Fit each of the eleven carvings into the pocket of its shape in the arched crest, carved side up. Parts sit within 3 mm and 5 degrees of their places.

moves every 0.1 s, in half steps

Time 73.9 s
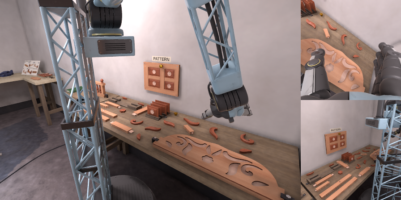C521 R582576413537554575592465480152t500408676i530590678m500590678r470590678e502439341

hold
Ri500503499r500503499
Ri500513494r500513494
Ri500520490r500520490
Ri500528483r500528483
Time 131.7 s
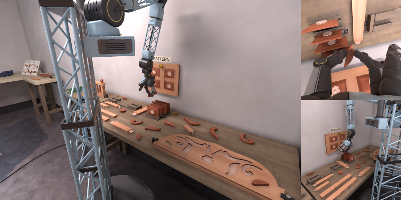C521 R500605569511594532436482575017t500477676i530613667m500517678r470607670e515427549

R562490381507484478500
R562496381501484478500
R564498381495484476500
R564500381491486478500e520520493
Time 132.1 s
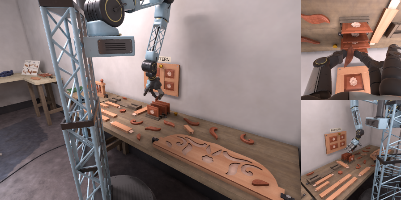C521 R514604544521591535425492566017t500477676i530613667m500517678r470606670e524430544

R565502383487486481500e522520491
R564502381483486481500e518522493
R565502383481486481500e514524497
R565500385479486481500e514526497
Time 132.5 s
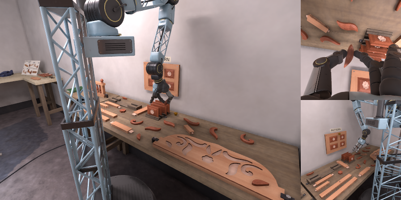C521 R528604518530591527418510557017t500477676i530613667m500517678r470606670e530434541

R565502385479486483500
R565502383477486485500
R565500383475486487500
R565500385475486489500
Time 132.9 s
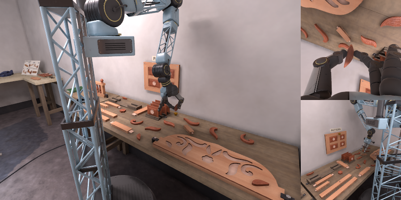C521 R542604493536592516414526544017t500477676i530613667m500517678r470606670e534441539

R565502387474486493500e525524483
R567504385474486499500
R567506385474486507500
R567510385475486513500
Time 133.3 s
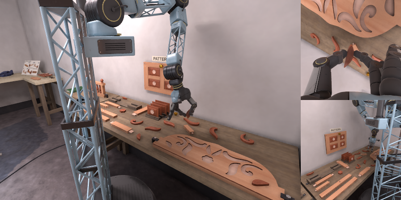C521 R554605471534594505410531530017t500477676i530613667m500517678r470606670e542445532

R567514387477486519500
R563518393481486523500
R556518409487488523500
R546518424491492522500e559476385
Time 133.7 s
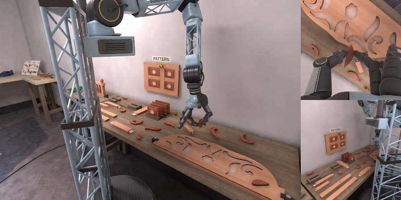C521 R568609446518598495403518515017t500477676i530613667m500517678r470606670e555444514

R539518434493492522500e554474379
R532520446497494518500
R524522461499496514500
R519524469501496512500
